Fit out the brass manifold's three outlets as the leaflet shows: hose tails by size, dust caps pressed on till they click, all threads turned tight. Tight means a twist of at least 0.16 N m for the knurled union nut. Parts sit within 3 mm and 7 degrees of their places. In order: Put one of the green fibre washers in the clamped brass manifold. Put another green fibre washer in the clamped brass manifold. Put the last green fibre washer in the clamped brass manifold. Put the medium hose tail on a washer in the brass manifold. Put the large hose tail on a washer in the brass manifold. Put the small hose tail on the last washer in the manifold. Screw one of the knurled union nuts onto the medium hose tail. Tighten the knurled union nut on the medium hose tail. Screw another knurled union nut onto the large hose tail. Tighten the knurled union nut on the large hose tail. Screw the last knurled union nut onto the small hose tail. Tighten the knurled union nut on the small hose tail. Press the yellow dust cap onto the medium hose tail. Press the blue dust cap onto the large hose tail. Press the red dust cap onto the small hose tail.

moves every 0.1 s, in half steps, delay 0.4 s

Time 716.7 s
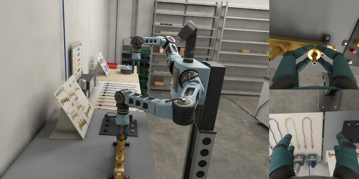C518 R505585643500600500501500400112t519434631i519566631m481566631r481434631e569534685 L491640489500600500506500600011t519513630i519486630m481487630r481514630e554581445

L502498502500648500500
L502498502500648500500
L502498502500624500500t499496498i500509496m500507497r500492497
L502496502500580500500t500499500i500499500m500499500r500499500
L502496502500536500500t500502500i500498500m500498500r500502500
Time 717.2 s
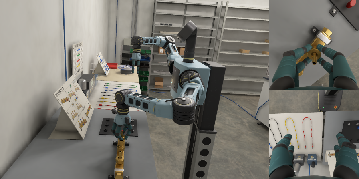C518 R505585643500600500501500400112t519434631i519566631m481566631r481434631e569534685 L491640489500600500589500545011t519513630i519486630m481487630r481514630e554581445

L502498502500504500500t500504500i500497500m500497500r500504500
L502498502500468500500t500506500i500495500m500495500r500505500
L502498502500422500500t499507500i500494500m500494500r500506500
L502498500500384500500t499505501m500493501r500506500
L502500500500364500500m500497501r500503501
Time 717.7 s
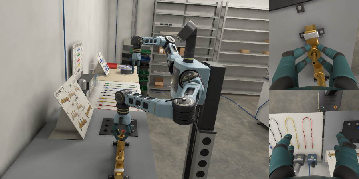C518 R505585643500600500501500400112t519434631i519566631m481566631r481434631e569534685 L491640489500600500598500480016t519515630i519483631m481484630r481516630e554581445

L502500500500356500500e498498500
L502500500500354500500r500499500
L502498500500354500500r500499500
L502498500500354500500
L502498500500354500500
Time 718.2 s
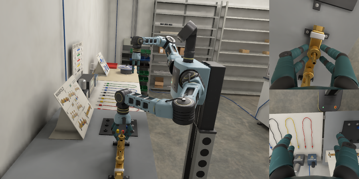C518 R505585643500600500501500400112t519434631i519566631m481566631r481434631e569534685 L490640489500600500591500542029t518523631i519478631m481477631r481523631e554581445

L502498500500354500500
L502500500500354500500
L502500500500356500500
L502500500500356500500
L502498500500356500500
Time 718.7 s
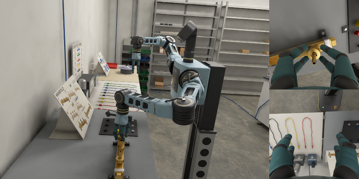C518 R505585643500600500501500400112t519434631i519566631m481566631r481434631e569534685 L490640489500600500509500600030t518523631i519477631m481477631r481522631e554581446

L502500500500354500500
L502498500500354500500
L502498502500354500500e498498500
L502500502500354500500
L502500502500354500500
